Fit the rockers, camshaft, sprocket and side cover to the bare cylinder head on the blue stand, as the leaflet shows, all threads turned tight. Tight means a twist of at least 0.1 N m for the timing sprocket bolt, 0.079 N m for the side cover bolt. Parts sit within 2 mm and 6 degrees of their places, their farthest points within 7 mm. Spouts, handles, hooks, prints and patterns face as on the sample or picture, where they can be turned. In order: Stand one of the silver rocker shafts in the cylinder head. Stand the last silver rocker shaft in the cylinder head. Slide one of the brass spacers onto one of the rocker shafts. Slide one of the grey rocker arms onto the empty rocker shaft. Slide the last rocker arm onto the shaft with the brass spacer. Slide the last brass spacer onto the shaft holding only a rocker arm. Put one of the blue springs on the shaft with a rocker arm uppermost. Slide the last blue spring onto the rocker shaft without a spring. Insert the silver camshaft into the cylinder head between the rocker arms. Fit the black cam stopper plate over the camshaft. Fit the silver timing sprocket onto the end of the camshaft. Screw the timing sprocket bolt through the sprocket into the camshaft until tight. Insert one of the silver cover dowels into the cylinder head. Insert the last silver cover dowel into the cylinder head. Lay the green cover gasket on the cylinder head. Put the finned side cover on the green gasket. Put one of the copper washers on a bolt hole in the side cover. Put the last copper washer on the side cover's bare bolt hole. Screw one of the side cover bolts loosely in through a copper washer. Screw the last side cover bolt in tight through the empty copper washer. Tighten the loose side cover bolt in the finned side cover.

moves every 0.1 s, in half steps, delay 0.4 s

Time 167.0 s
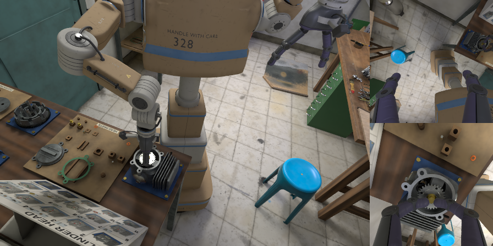C549 R481679362500600498508502600007t500488630i500512630e436587380 L582581381500600500400500491126t500575646i500426647e600515439

R496502505500608500500
R496502505500608500500t500511493i500483490
R496502505500610500500
R499504504500610500500
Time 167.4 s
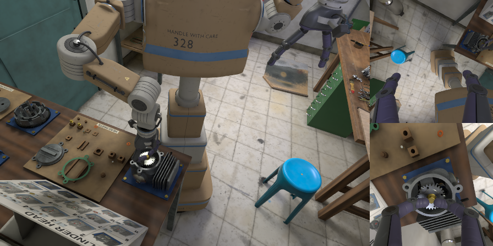C549 R481679362499600499577501563007t500488630i500512630e435591380 L582581381500600500400500491126t500575646i500426647e600515439

R498504506500610500500
R498502506502610501500
R499502504502610501500
R499502504500608500500
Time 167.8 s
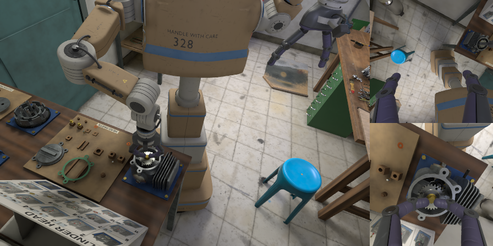C549 R480679362499600500600501490007t500488630i500512630e435595381 L582581381500600500400500491126t500575646i500426647e600515439

R501502504500608500500
R501502504500600500500
R501502504500564500500
R501502504500526500500
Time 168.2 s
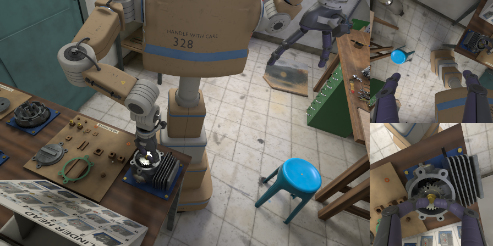C549 R480679362500600501563501422007t500488630i500512630e435597381 L582581381500600500400500491126t500575646i500426647e600515439

hold
hold
Rt500508495i500486493e503488497
R501500504t500503498i500495498
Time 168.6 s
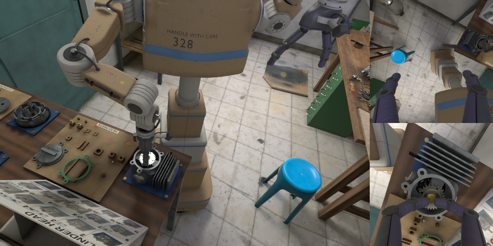C549 R480679362500600500501500400007t500488629i500512630e434598382 L582581381500600500400500491126t500575646i500426647e600515439

R501498504500498500500t500499500i500501500
R501498504500490500500t500497500i500503500e503484497
R501498504500454500500t500496500i500504500e511458491
R499496504500416500500e511448491
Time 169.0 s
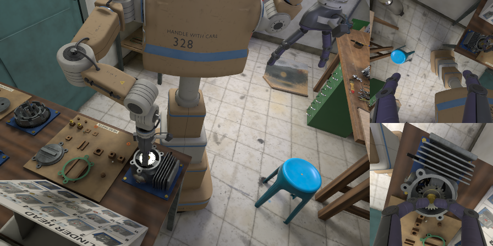C549 R480679362501600500499500400007t500488629i500512630e434597381 L582581381500600500400500491126t500575646i500426647e600515439

R499496502500396500500
R499496502500392500500
R499496502500390500500
R499498502500390500500e511478498
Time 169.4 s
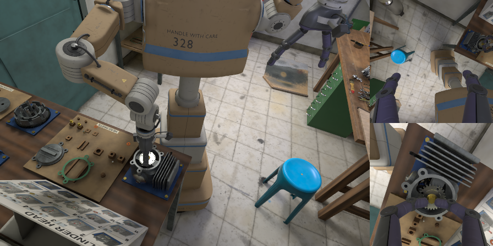C549 R480679362500600501512501401012t500485630i500514630e435592380 L582581381500600500400500491126t500575646i500426647e600515439

R499498502500390500500
R501496503500390500500
R501496503500390500500
R500496500500390500500
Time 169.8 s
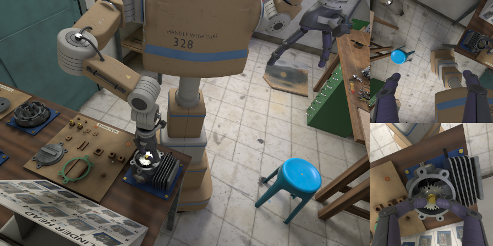C549 R480679362499600501579501438015t500484629i500516630e436586380 L582581381500600500400500491126t500575646i500426647e600515439

R499498502500392500500
R499498502500390500500
R501498503500390500500
R501496503500392500500
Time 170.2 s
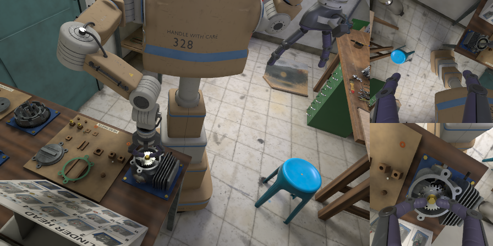C549 R480679362499600500599501515015t500484629i500516630e438582379 L582581381500600500400500491126t500575646i500426647e600515439

R501496503500390500500e511476499
R499498502500392500500
R499498502498388499500e506492500
R501498504500388500500
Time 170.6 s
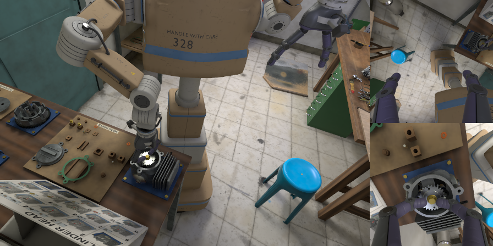C549 R480679362499600499558501581015t500484629i500516630e440579379 L582581381500600500400500491126t500575646i500426647e600515439

R501496503500390500500e500504500
R501496503500390500500
R499498504500390500500e500502500
R499496502500390500500e498506499
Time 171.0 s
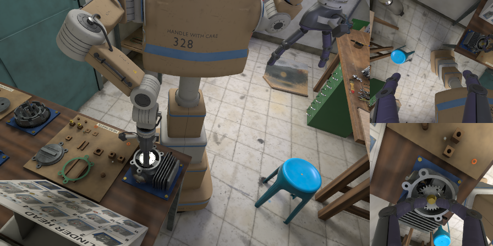C549 R480679362499600499482501598015t500484629i500516630e441575379 L582581381500600500400500491126t500575646i500426647e600515439

R499498504500392500500
R499498502501392498500e500502500
R501498503501392498500e500500500
R499498504498396499500e500506500
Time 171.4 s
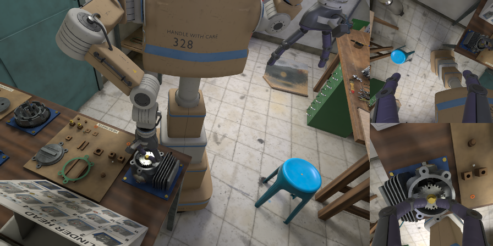C549 R481679362500600499416501554015t500484629i500516630e441574379 L582581381500600500400500491126t500575646i500426647e600515439

R499496502498432499500
R499498504500474500500
hold
hold
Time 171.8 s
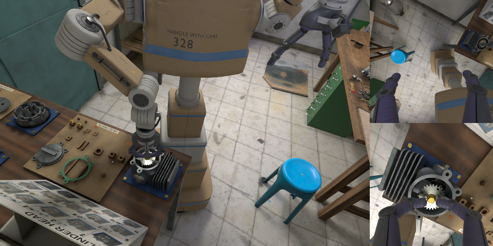C549 R481679362501600500402501479015t500484629i500516630e441575379 L582581381500600500400500491126t500575646i500426647e600515439

Rt500506500i500495500
hold
hold
Rt500498500i500499500
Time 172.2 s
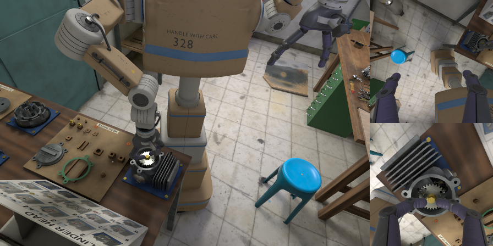C549 R480679362501600500413501451015t500484629i500516630e441575379 L582581381500600500400500491126t500575646i500426647e600515439

R499498502500508500500t500502498i500495497
R499500502500546500500
R502500501500586500500i500495498
R501502503500606500500t500503499i500494498
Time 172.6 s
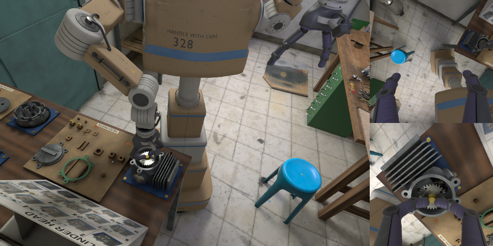C549 R480679362501600500413501451008t500488630i500513631e441575379 L582581381500600500400500491126t500575646i500426647e600515439

R500502500500612500500t500504498i500494497
R500502500500612500500i500493497
R500502500499614502500
R499502502500614500500t500505498i500491496
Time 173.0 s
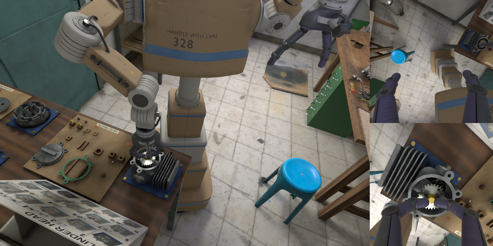C549 R481679362501600499400501491008t500488629i500512630e439577379 L582581381500600500400500491126t500575646i500426647e600515439

R497502501500614500500
R497502501500614500500t500506497i500490495
R497502501500612500500
R497502503500614500500t500507496i500488494
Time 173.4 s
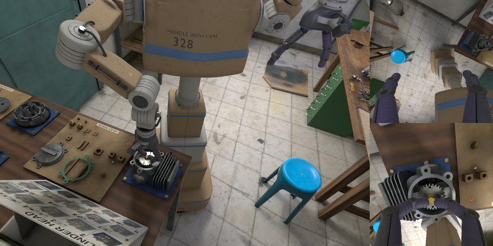C549 R481679362500600499424501565008t500488629i500512630e437582379 L582581381500600500400500491126t500575646i500426647e600515439

R497502503500614500500
R497502503502614501500t500508495i500487493
R497502503502614501500
R497502503500614500500t500509495i500485492
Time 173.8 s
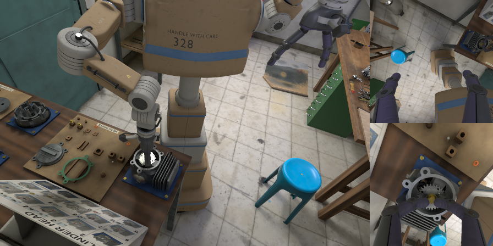C549 R481679362500600498496502600008t500488629i500512630e436586380 L582581381500600500400500491126t500575646i500426647e600515439

R496502505500614500500
R496502505500614500500t500510494i500484491
R496504505502612501500i500483490
R497504503500614500500
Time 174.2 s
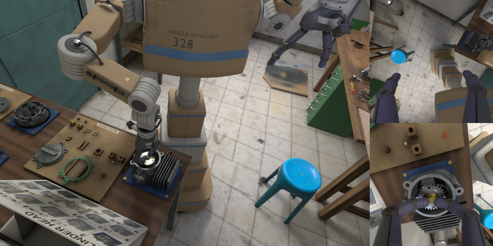C549 R481679362499600499571501571008t500488629i500512630e435591380 L582581381500600500400500491126t500575646i500426647e600515439

R498502506500612500500
R498502506500614500500
R499502504502612501500
R499502504500612500500
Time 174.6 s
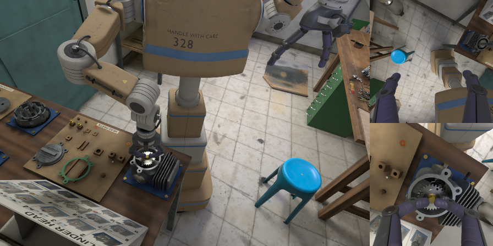C549 R480679362499600500600501497007t500488629i500512630e435595381 L582581381500600500400500491126t500575646i500426647e600515439

R501502504500610500500
R501502504500612500500
R501502504500608500500
R501502504500568500500
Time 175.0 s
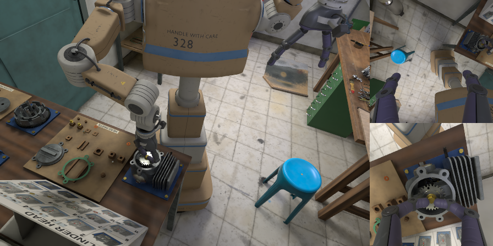C549 R480679362500600501565501424007t500488629i500512630e434598381 L582581381500600500400500491126t500575646i500426647e600515439

R501502504500528500500
hold
hold
Rt500508495i500487493e503490497
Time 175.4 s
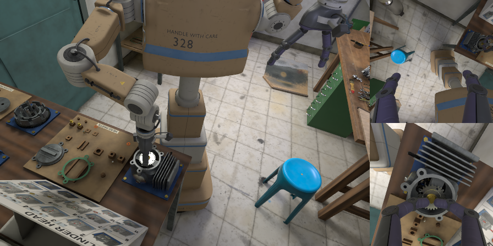C549 R480680362500600500495500400007t500488629i500512630e434598382 L582581381500600500400500491126t500575646i500426647e600515439

R501500504500498500500t500503499i500495498
R501498504t500499500i500501500e503486497
R501498504500490500500t500497500i500503500e506484496
R501498503500454500500e509460492
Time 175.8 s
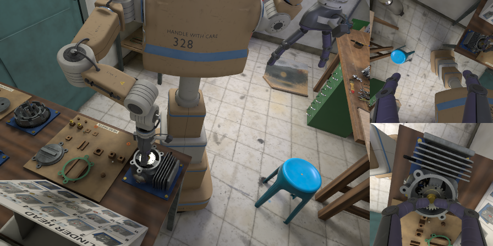C549 R480680362500600500490500401007t500488629i500512630e434598382 L582581381500600500400500491126t500575646i500426647e600515439

R499496502500416500500t500497500e511452491
R499494502500396500500
R499496502500392500500
R499498502500388500500e512480496
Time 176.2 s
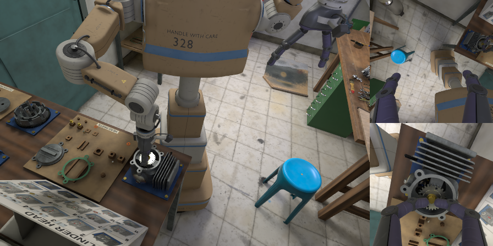C549 R480680362500600500497500400011t500486629i500514630e434595381 L582581381500600500400500491126t500575646i500426647e600515439

R499498502500390500500t500499501
R499496502500390500500i500501501
R501496503500392500500
R501498503500388500500
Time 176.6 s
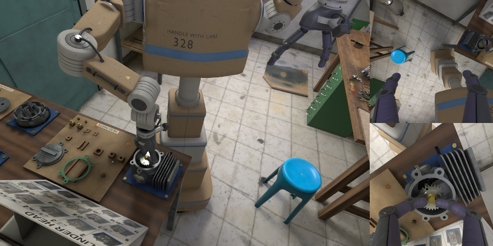C549 R480679362499600500566501425014t500484629i500515630e436588380 L582581381500600500400500491126t500575646i500426647e600515439

R499498502500390500500
R499496502500390500500
R501496503500392500500
R501498503500390500500e515480499
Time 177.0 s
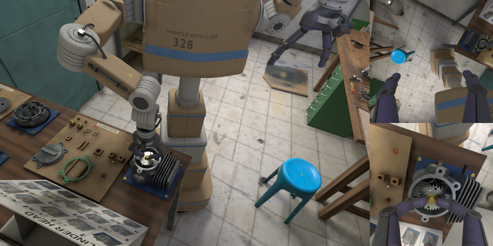C549 R480679362499600500600501495016t500483630i500516631e437583379 L582581381500600500400500491126t500575646i500426647e600515439

R501498503500392500500
R499496502500390500500
R499498502500390500500
R499498502498390499500
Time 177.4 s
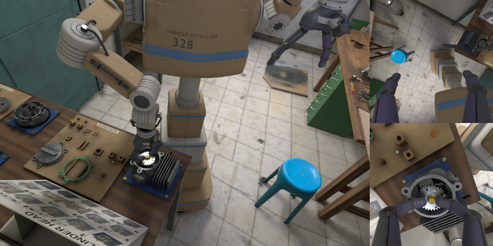C549 R480679362499600499573501569016t500483630i500516631e439580379 L582581381500600500400500491126t500575646i500426647e600515439

R501496503498388499500e506496500
R501496503500390500500e498506499
R499498502500390500500
R499498504500392500500e500500500
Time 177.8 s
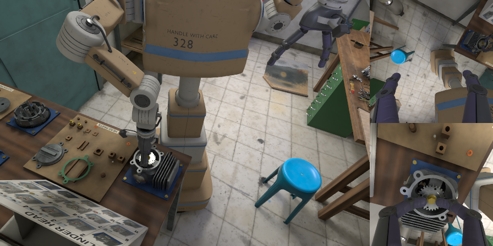C549 R480680362499600499500501600016t500483630i500516631e441576379 L582581381500600500400500491126t500575646i500426647e600515439

R501496504500390500500e500504500
R501498504500390500500
R499498502498388499500e500502500
R499496502498390499500
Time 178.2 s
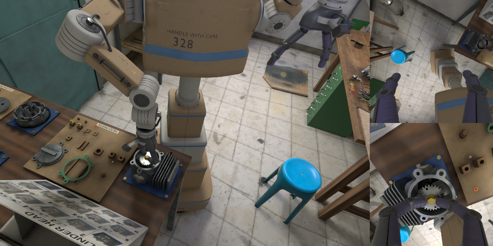C549 R480680362500600499428501570016t500483630i500516631e441575379 L582581381500600500400500491126t500575646i500426647e600515439

R499498504500396500500e498506499
R499496502500432500500
R499498502500474500500
hold
